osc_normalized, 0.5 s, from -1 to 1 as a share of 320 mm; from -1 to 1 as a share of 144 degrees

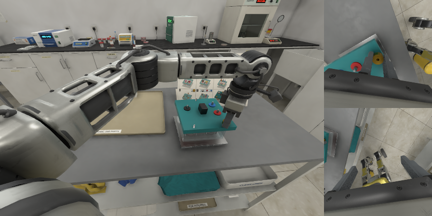R 330 -250 360, 0 0 -100, -29 -96 0, 110. L 510 -3 134, 0 -1 -100, -99 11 0, 25. Base. Camera 114 43 452, 68 39 -62, 50 -86 0

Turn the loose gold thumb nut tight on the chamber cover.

[0.000, 0.000, 0.000, 0.000, 0.000, 0.000, -1.00, 0.000, 0.001, -0.001, 0.001, -0.002, -0.419, 0.61, 0.000, 0.000, 0.000]
